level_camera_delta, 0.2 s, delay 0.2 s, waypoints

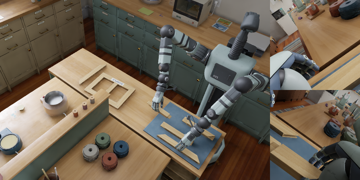R 237 1216 971, 20 94 -26, -63 -8 -77, 28, tips 12 20 104, 18 60 105, 4 61 105, -11 60 102. L 343 1247 733, -31 94 12, 59 9 80, 48, tips 13 -9 105, 18 -69 105, 3 -70 105, -10 -70 102. Base. Camera 1303, 4 73 68, 100 -6 0

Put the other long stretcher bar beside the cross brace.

R499501501500499501483t500508499i500493499m500498500r500498500 L502532500500501501499t500500500i500500500m500500500r500501500 B500499500
